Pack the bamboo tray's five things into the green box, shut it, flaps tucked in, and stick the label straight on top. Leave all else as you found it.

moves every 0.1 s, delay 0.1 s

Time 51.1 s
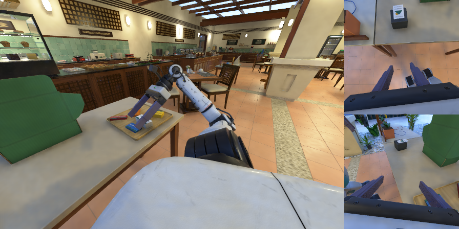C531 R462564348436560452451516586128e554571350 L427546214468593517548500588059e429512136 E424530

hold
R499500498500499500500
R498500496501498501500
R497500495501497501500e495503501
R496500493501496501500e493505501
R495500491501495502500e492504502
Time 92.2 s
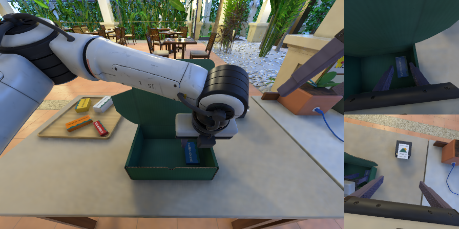C541 R584534312499593536600500504128e629515247 L520581310500594534600500500058e448511305 E508540

L483464501500501500500
L468479501
L454492502500502501500
L448498503
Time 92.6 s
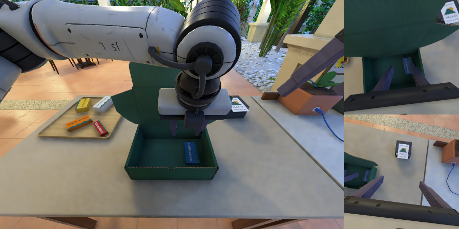C541 R584534312498593536600500504128e629515247 L509568311501594535600500499058e438505303 E508540

L447500502500501500500
L446500501501501500500e443508485
L446501502500502501500e444509480
L446501502500502501500
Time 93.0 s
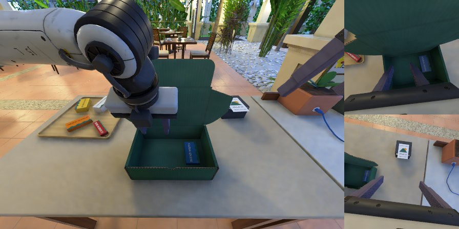C541 R584534312498593536600500504128e629515247 L486568312502593536600499496058e413508298 E508540

L446500502500501501500
L446500502500501501500
L447500502500502501500
L448500504
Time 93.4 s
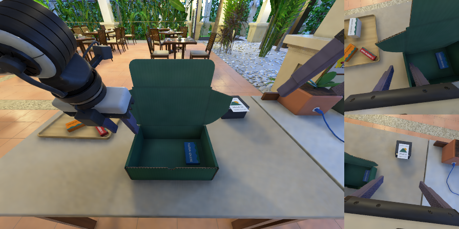C541 R584534312498593536600500504128e629515247 L463568312503593536600499493058e389516285 E508540

L449501506500501501500
L453502512500501501500
L458502519501502500503
L463503528
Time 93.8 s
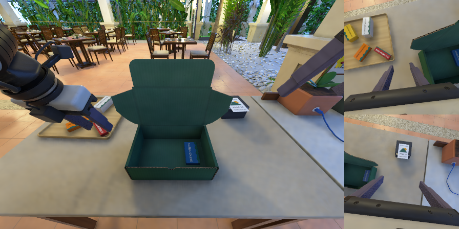C541 R584534312498593536600500504128e629515247 L441568316504593536600499491058e373527267 E508540

L467505535501501501505
L471506541501501501500
L475506546501502501507
L476506548501502501500e505497511
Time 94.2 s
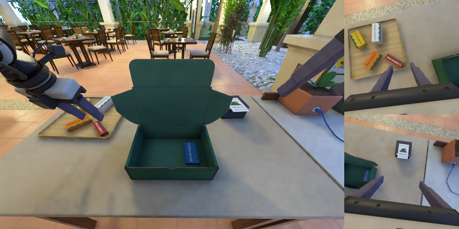C541 R584534312499593536600500504128e629515247 L427570332505593537599499488065e370532261 E508540

L477507548501502500503e506494512
L477505548e508496516
L477506549502501501500
L477506549502502501500
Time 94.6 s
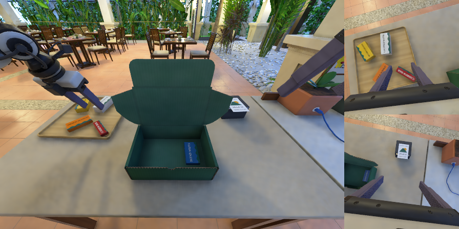C541 R584534312499593536600500504128e629515247 L416573353506593537599499486068e372530266 E508540

L477506549502502500505
L477506549
L479505546502501500500
L488503529
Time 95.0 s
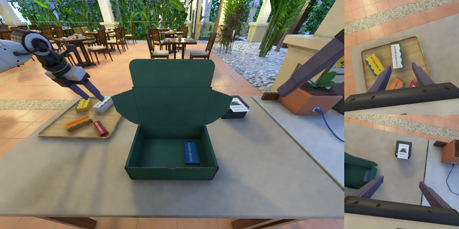C541 R584534312499593536600500504128e629515247 L405576374507593537599499483073e378530277 E508540

hold
hold
hold
hold
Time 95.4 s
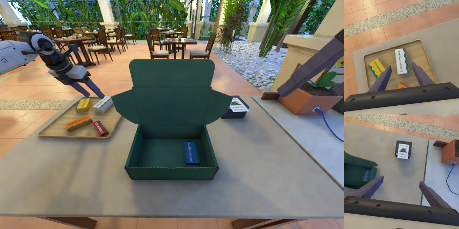C541 R584534312499593536600500504128e629515247 L403577378507592538598500482073e381530281 E508540

hold
L501499501
hold
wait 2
L501515506
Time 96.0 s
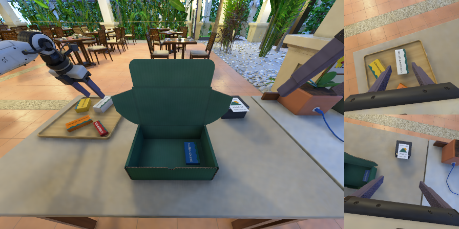C541 R584534312499593536600500504128e629515247 L404577379507592539598500483073e382530281 E508540

L502530512
L503533513
L503526511
L502521509
